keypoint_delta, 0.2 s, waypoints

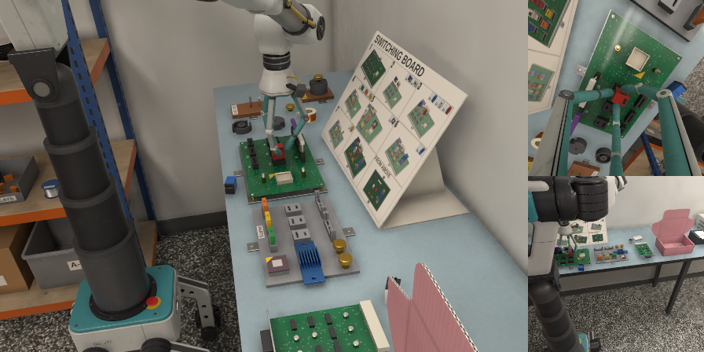R -11 573 1028, -3 100 -1, -100 -3 -9, 21, tips 0 -12 196, 18 7 198, -16 10 199. Base. Camera 616, -5 53 84, 100 9 0

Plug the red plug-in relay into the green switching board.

R499478500514501500486500498t500489502i507505501m493504501 B500500500
